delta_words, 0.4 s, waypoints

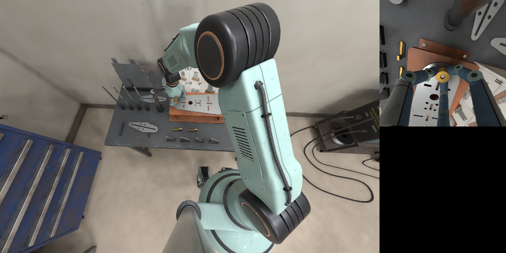R -81 627 412, -1 100 0, 29 0 96, 21, tips 0 -19 146, 18 7 146, -14 11 146. Base. Camera 1500, 0 93 37, 100 0 0

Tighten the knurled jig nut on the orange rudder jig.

R up 1 away 1 cw 19 close 15t500518492i476492487m516482488 B500500500
